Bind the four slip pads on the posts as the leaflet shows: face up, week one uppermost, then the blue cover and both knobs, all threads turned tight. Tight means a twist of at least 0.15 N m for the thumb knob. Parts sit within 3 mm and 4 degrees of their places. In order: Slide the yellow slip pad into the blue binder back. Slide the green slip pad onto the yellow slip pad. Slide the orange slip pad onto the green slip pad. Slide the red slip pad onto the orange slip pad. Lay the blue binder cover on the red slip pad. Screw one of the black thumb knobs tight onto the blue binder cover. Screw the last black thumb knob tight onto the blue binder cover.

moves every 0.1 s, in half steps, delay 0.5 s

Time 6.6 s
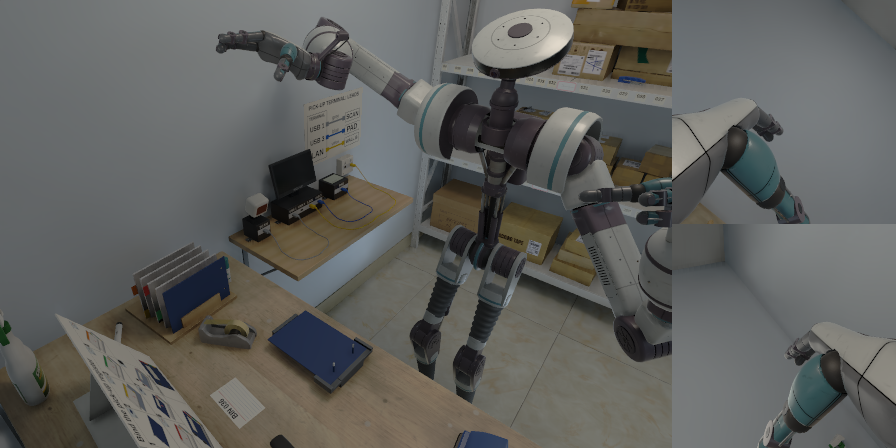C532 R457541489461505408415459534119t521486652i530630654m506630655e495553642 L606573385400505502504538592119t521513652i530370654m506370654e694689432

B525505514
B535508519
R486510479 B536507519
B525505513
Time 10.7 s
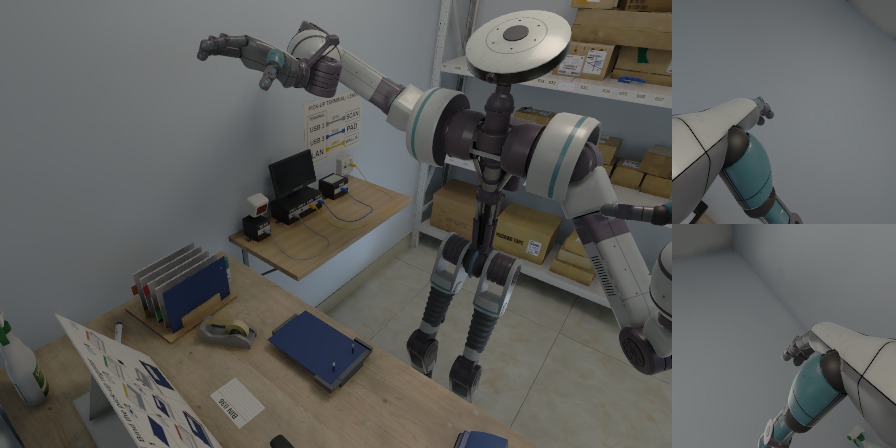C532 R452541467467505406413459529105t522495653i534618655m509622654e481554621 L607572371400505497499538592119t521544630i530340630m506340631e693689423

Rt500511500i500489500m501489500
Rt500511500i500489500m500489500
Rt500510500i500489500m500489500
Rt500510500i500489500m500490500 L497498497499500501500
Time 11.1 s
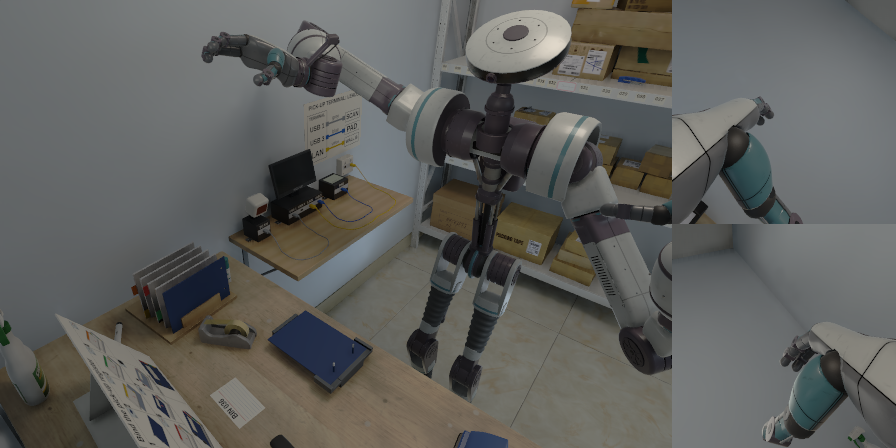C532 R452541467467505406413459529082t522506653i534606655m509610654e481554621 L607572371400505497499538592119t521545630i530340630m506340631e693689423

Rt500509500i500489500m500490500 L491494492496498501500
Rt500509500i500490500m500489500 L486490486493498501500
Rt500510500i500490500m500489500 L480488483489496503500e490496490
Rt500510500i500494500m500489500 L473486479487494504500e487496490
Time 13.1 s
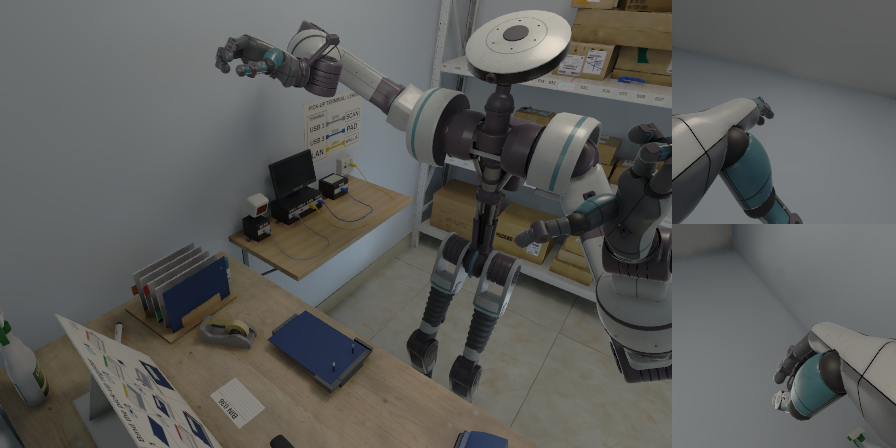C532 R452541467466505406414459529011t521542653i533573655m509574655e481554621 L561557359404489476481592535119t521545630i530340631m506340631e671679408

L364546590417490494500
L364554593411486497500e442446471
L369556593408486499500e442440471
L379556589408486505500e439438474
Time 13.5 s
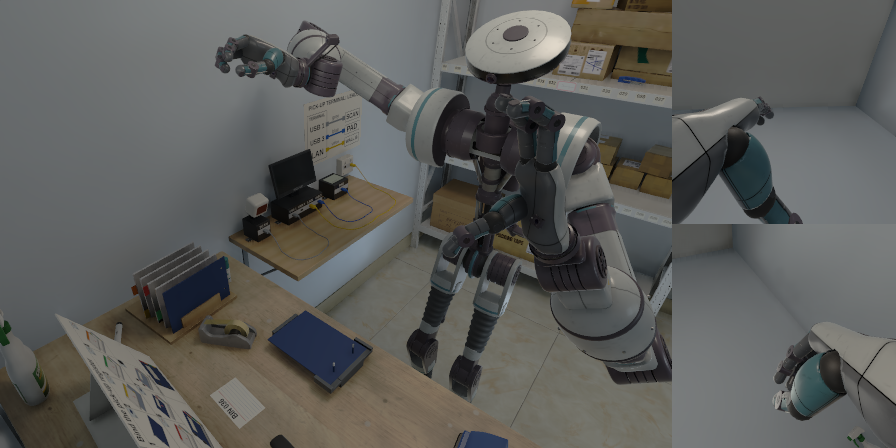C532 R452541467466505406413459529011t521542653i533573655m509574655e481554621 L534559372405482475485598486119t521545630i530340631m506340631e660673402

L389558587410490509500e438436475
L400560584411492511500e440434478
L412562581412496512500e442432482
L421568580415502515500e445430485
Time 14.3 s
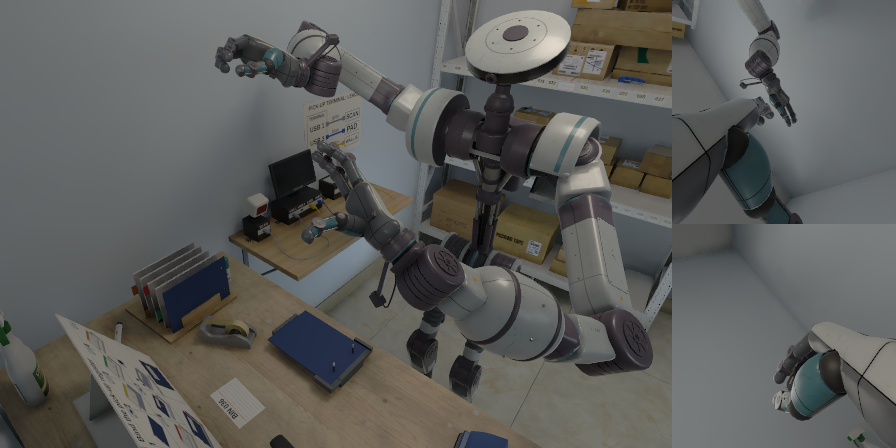C532 R452541467466505406414459529011t521542653i533573655m509574655e481554621 L483582410412453500495510401119t521545630i530340631m506340631e633653394

R501500501 L472580537432520512500e458434498
L482578527436522510500e462436499
L489574517441522509500e466440500
L494568509445524508500e467444502
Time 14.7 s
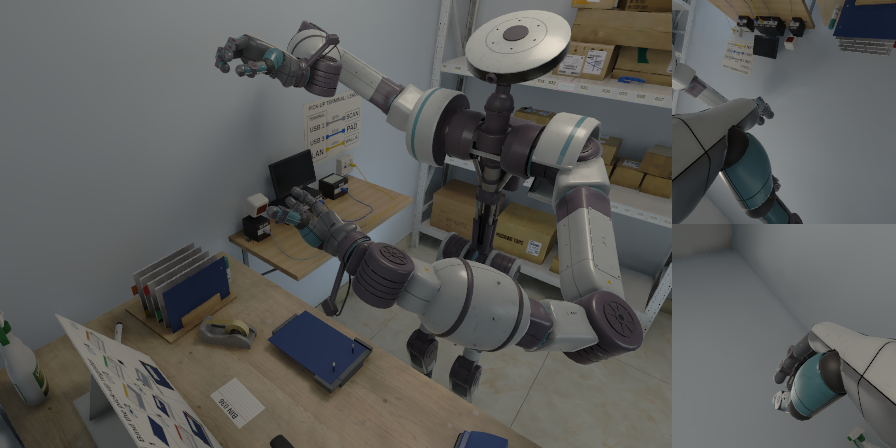C532 R452541467466505406413459529011t521542653i533573655m509574655e481554621 L470601428421453539492445417119t521545630i530340631m506340631e622641392

L499562501449524506500e470448502
L504558493456522505500e475454503
R500498500 L507546490460522503500e479456504
L508538489466520500500e480460506
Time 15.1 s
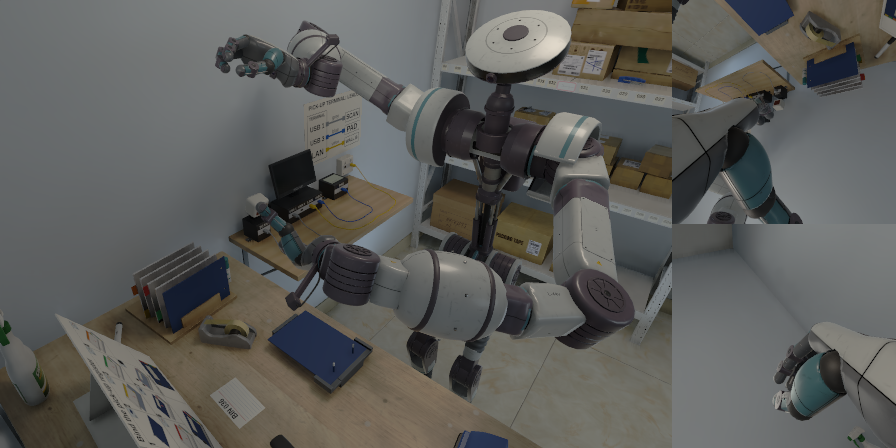C532 R452541467466505406414459529011t521542653i533573655m509574655e481554621 L467618434434471569488413452119t521545630i530340631m506340631e614628392

L510536487472518500500e483468503
L508528486477514500500e489472503
L507520487482512499500e492476503
L506514491487508499500
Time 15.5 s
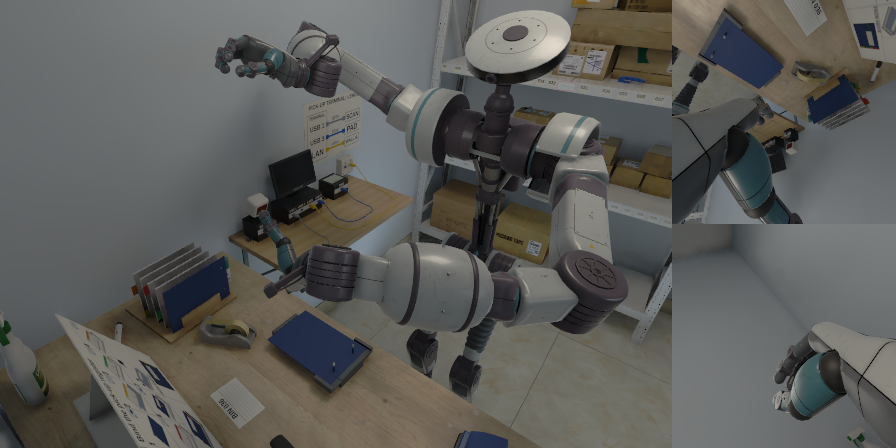C532 R452541467466504406414459529011t521542653i533573655m509574655e481554622 L468629433446491584486403480119t521545630i530340631m506340631e608619393

L506510494492506500500
L503502497
hold
hold
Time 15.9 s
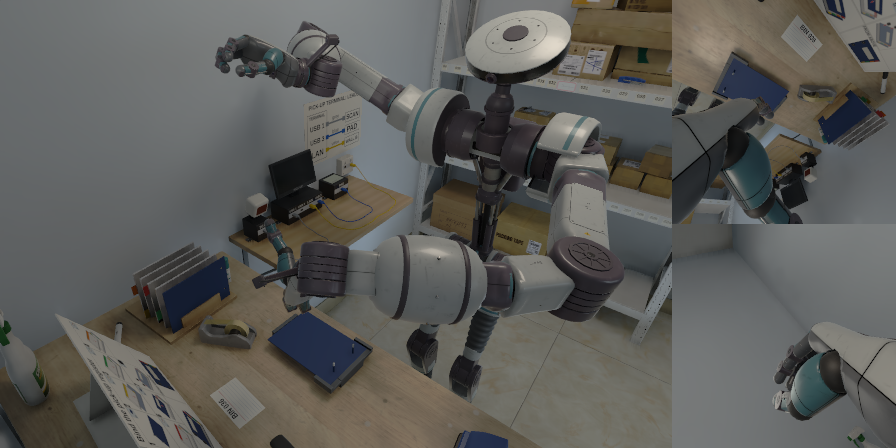C532 R452541467466504406414459529011t521542653i533573655m509574655e481554622 L471636431456506590485401499119t521545630i530340631m506340631e605613393

hold
hold
hold
R497502503
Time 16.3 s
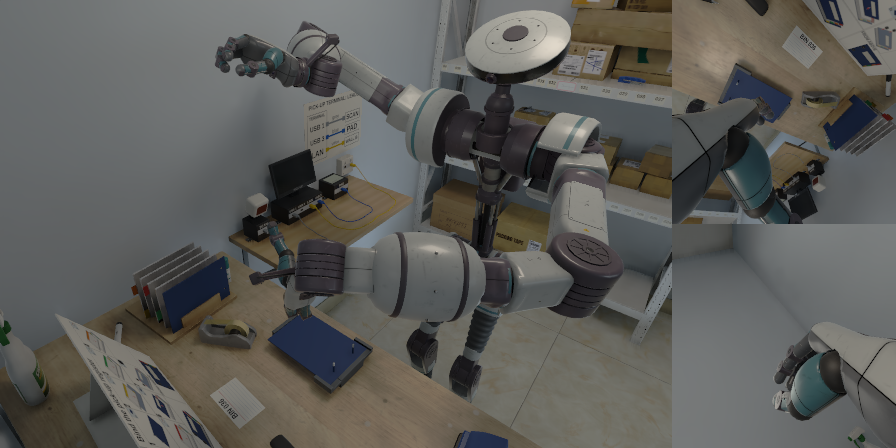C532 R452541467467505406413459529011t521542653i533573655m509574655e481554621 L472637430458509590485401503119t521545630i530340631m506340631e605612393

R492502506500502500500
R486504511501504499500
R479506516501506499500
R473508521503508497500e504504513
R469510526503508497500e509500514
R465512530503510497500e509502517
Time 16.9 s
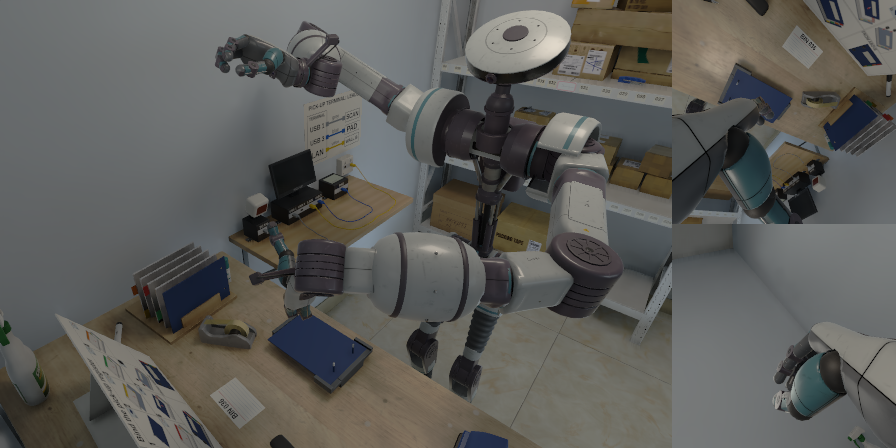C532 R452541467466505406414459529011t521542653i533573655m509574655e481555622 L472637430458509590485401503119t521545630i530340631m506340631e605612393

R461514534504512496500e507506518
R454518539504514496500e506510520
R451518544504514496500e509510523
R447524549506516494500e507514527
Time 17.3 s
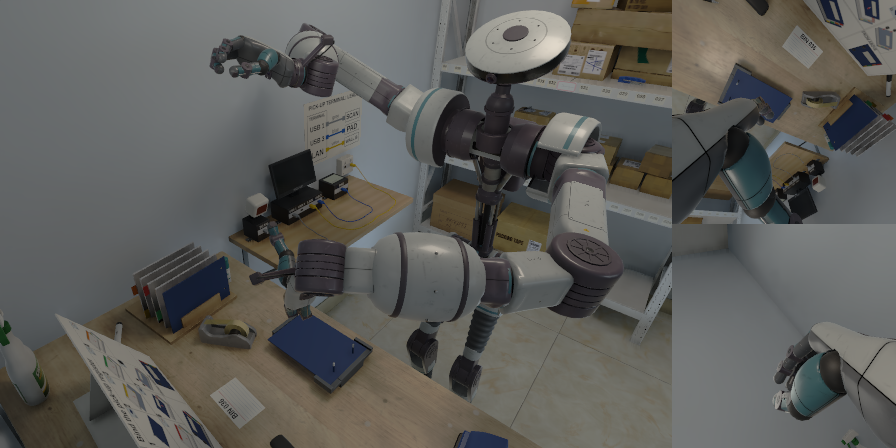C532 R446543471462507408414460532011t521542653i533573655m509574655e482556625 L471638430458509590485401503119t521545630i530340631m506340631e605612393

R447528554506516491500e510512524
R444532557506518491500e509516528
R443536561506518491500e510516527
R440540564507518490500e510520530
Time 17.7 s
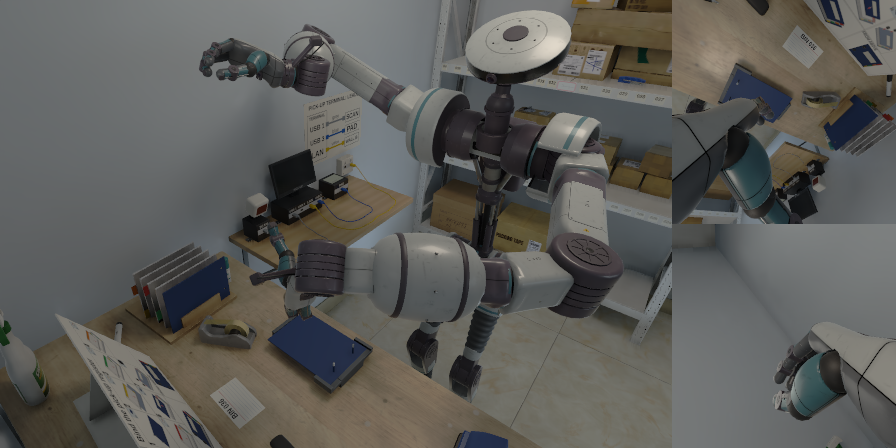C532 R436547480453511412417461539011t521542653i533573655m509574655e484558629 L472637430458509590485401503119t521545630i530340631m506340631e605612393

R441544568508520489500e510522530
R441552571508520486500e509524525
R441558574507520484500e509528528
R444558574507518484500e510526527
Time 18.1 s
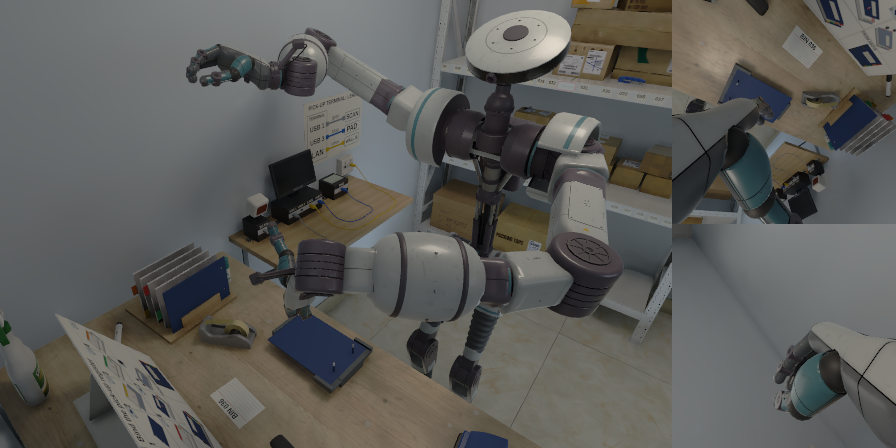C532 R423554492444517419420464548011t521542653i533573655m509574655e485562635 L472638430458509590485401503119t521545630i530340631m506340631e605612393

R447568574508518483500e509528525
R451574573510518482500e506534523
R454580570510518482500e504536521
R457584567508516480500e504534518
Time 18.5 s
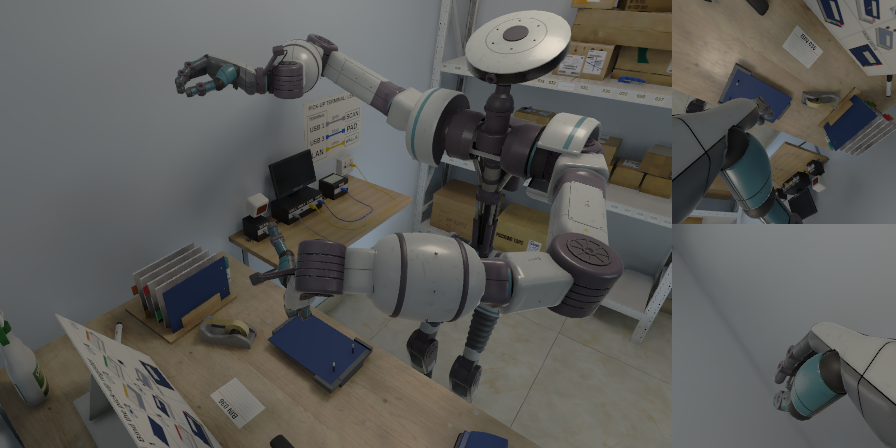C532 R410565507436527428424469557011t521542653i533573655m509574655e487569642 L472637430458509590485401503119t521545630i530340631m506340631e605612393

R461588563510516479500e503534517
R467586560510514479500e500538511
R469586554507512479500e499544510
R471576547504512482500e499542510
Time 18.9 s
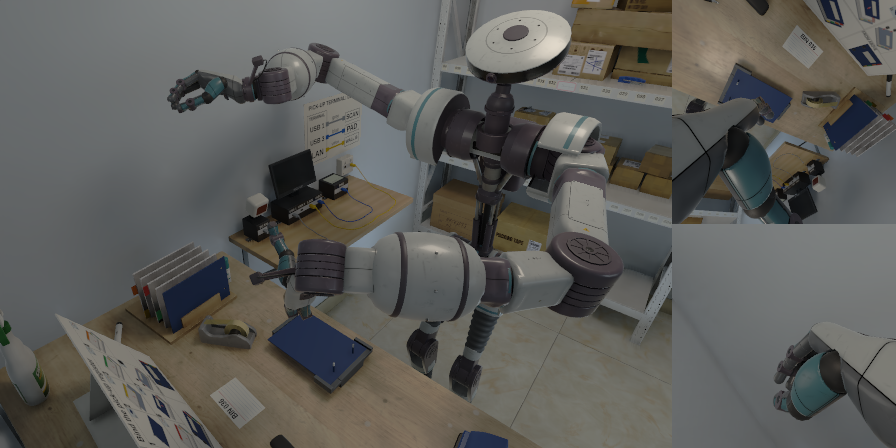C532 R400579521432538437427474563011t521542653i533573655m509574655e488577647 L472638430458509590485401503119t521545630i530340631m506340631e605612393

R473572541504510482500e496544504
R476574536505508480500e493552501
R478572528506508483500e490550496
R480572520506506483500e489548492
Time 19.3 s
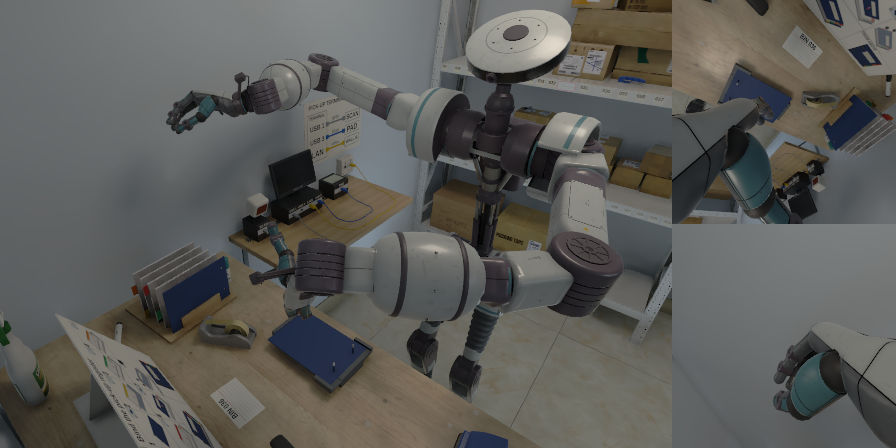C532 R392598535433552447430481569011t521542653i533573655m509574655e489586651 L472638430458509590485401503119t521545630i530340631m506340631e605612393

R485576513505506480500e484548490
R487570504504504482500e484546487
R491574497506502483500e483546483
R491566492506500483500e484542479
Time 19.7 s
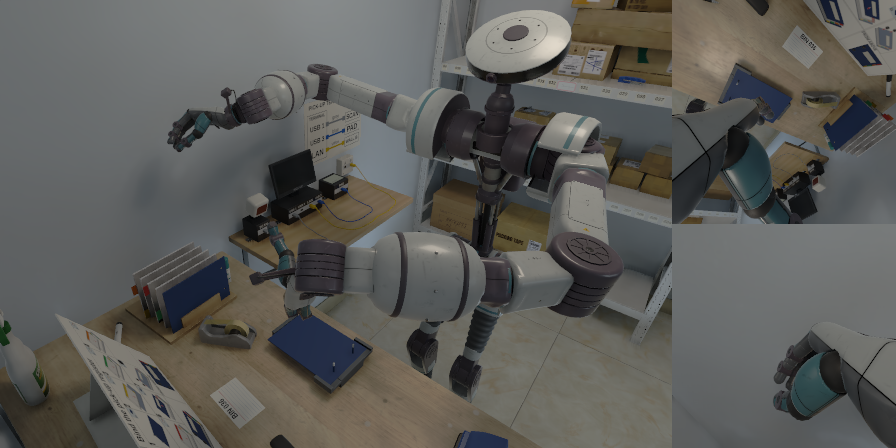C532 R385616544438563453433488573011t521542653i533573655m509574655e488595651 L472637430458509590485401503119t521545630i530340631m506340631e605612394

R493562487506500483500e483538478 Le501504493
R496560482506498483500e480536472
R496554476507498484500e480528472
R498558470507496484500e477528466
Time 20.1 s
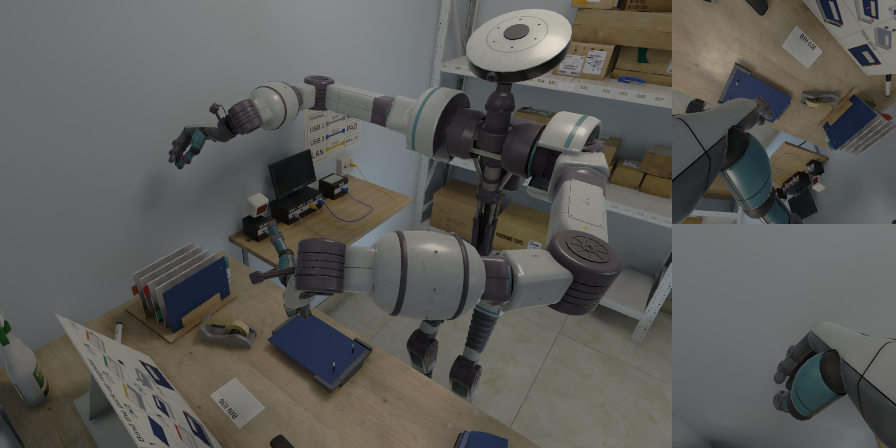C532 R383633545446573457434495575011t521542653i533573655m509574655e485604649 L472638430458509590485401503119t521545630i530340631m506340631e605612394

R500558469508496486500e477526466
R500544466507496487500e480518469
R501536465507494487500e480514466
R503534466508494489500e480514466
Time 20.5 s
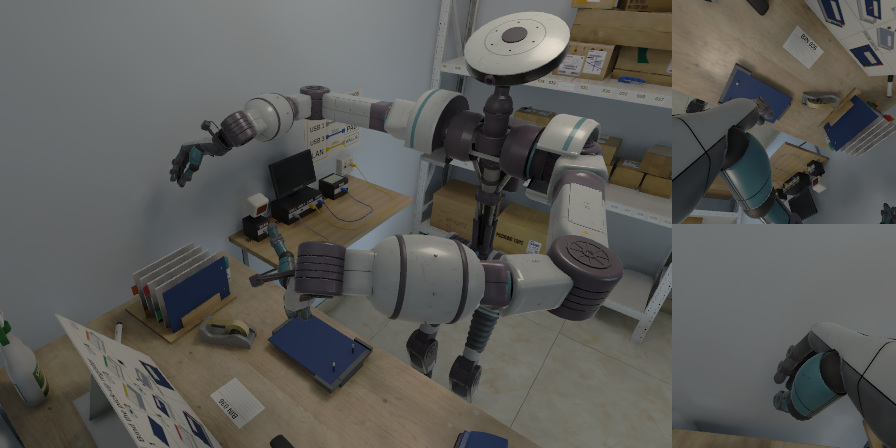C532 R382644542456580460432500574011t521542653i533573655m509574655e481611643 L471635430458509590486401504119t521545630i530340631m506340631e605611393

R503530466507494490500e480510466
R504528465507494490500e481506468
R503520463508494491500e483502469
R503518463508492491500e481500465
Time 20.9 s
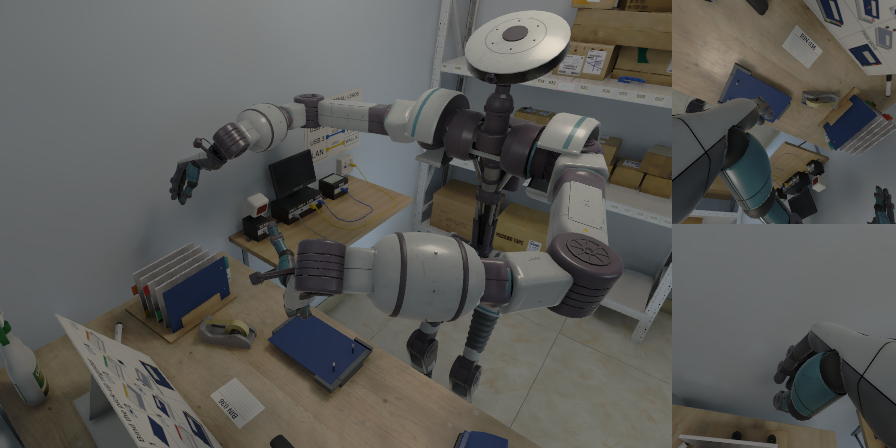C532 R382655536465586463430502572011t521542653i533573655m509574655e476616636 L471637430458509590485401503119t521545630i530340631m506340631e605612393

R504516467508494491500e483498466
R503510469508494494500e484496468
R503508472508494494500e484494468
R503508472508494494500e486494472
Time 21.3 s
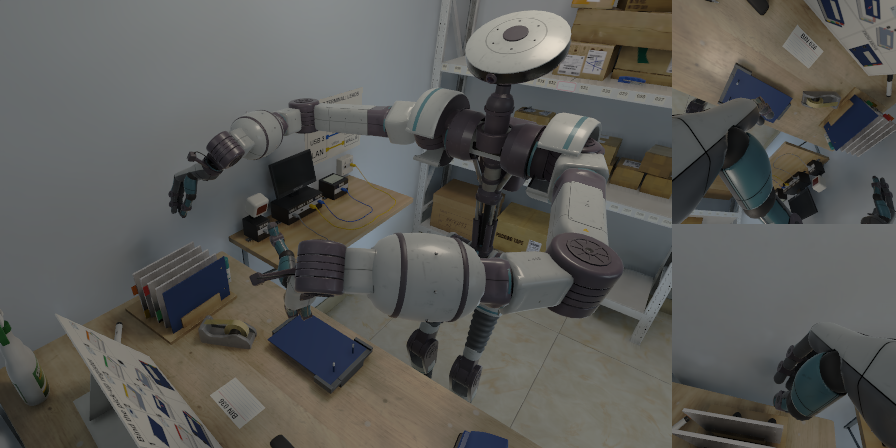C532 R383661529473590466427504568011t521542653i533573655m509574655e472617629 L471637430458509590485401503119t521545630i530340631m506340631e605612393

R501504473507494496500e487492473
R501500476506494497500e490490476
R501498479506496497500e491490477
R501500482506496497500e490492476
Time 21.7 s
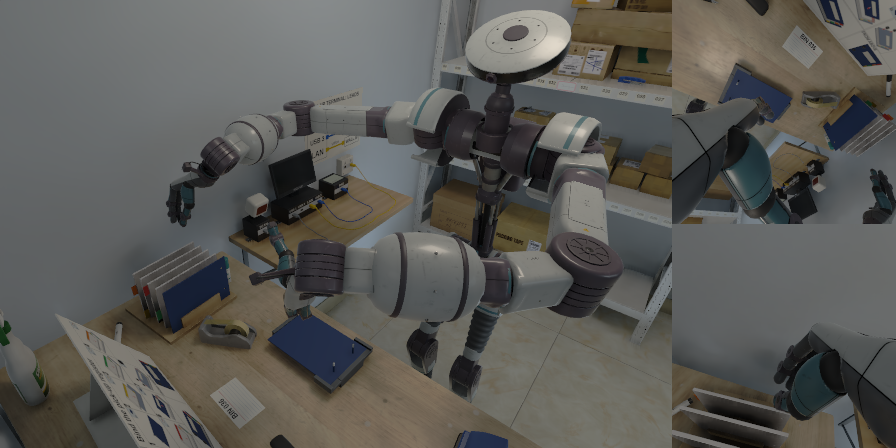C532 R384664522479593471424503565011t521542653i533573655m509574655e469616622 L472637430458509590485401503119t521545630i530340631m506340631e605612394

R501502484506496497500e491492480
R500498486506496497500e493490485
R498494487504496499500e493490485
R500498489504498499500e494492486 L500502500
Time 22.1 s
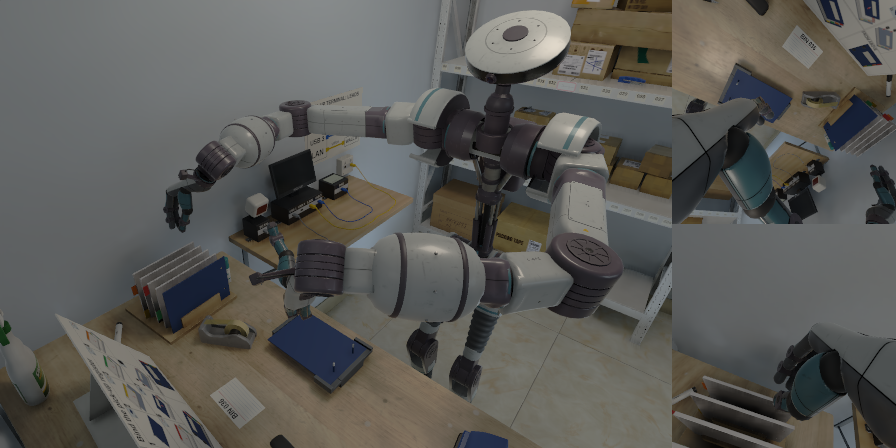C532 R385665516484596476421502562011t521542653i533573655m509574655e467614616 L471637430458509590485401503119t521545630i530340631m506340631e605612394

R500496492504498499500e496494487
R501496493e497494492
R501500496
R500502497503500500500
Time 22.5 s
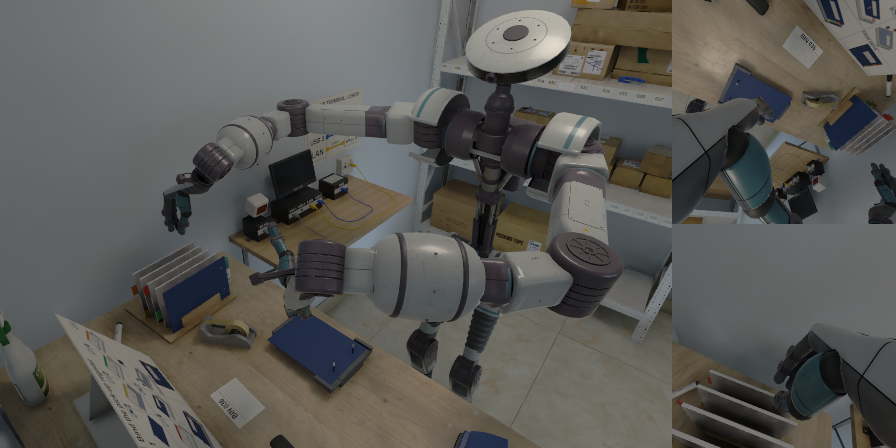C532 R385665513486597479420501560011t521542653i533573655m509574655e465612612 L471637430458509590485401503119t521545630i530340631m506340631e605612393

hold
hold
R500500500
hold
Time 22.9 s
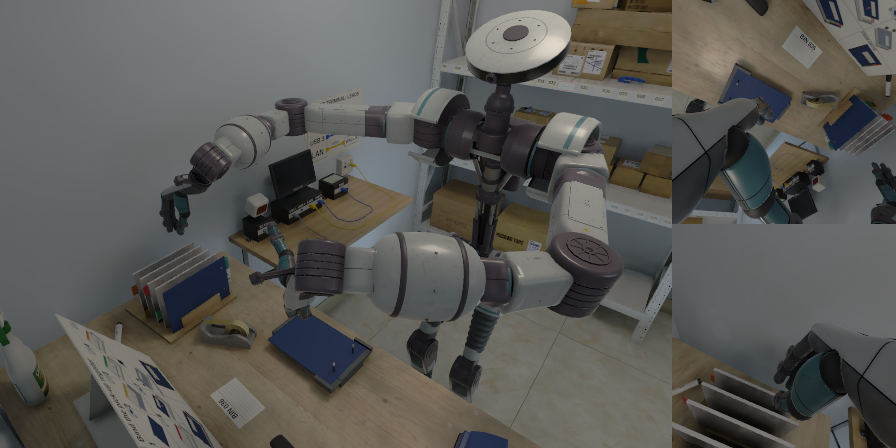C532 R385664511487597481419501559011t521542653i533573655m509574655e464611610 L471637430458509590485401503119t521545630i530340631m506340631e605613393

hold
hold
hold
hold
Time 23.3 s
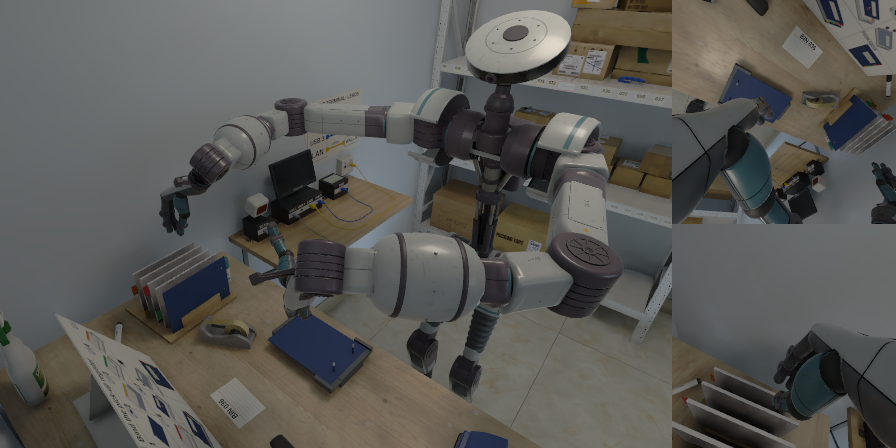C532 R385664511487598482419500559011t521542653i533573655m509574655e464611610 L471638430458509590485401503119t521545630i530340631m506340631e605612393

R499500499
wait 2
R503522500
R507542501
R507556501
R506554503499500501500
R506554503
